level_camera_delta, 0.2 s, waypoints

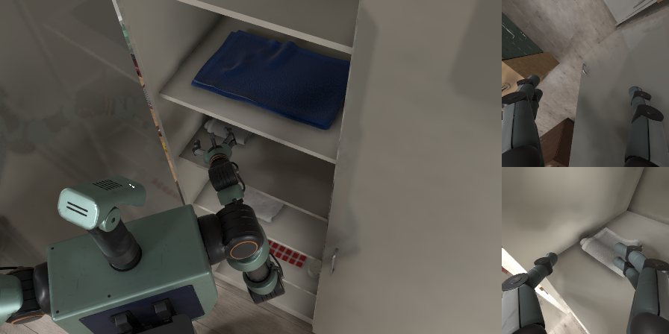R -198 1260 968, -22 40 89, 96 -10 28, 83, tips 0 -51 145, 12 49 147, -12 50 147. L -699 1096 571, 0 100 0, 96 0 29, 126, tips 0 75 145, 12 -74 147, -12 -74 147. Camera 1691, -5 83 56, 100 6 0

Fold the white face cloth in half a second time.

R478503465504482500501t500499500i500500500m500500500 L500500502500500500500
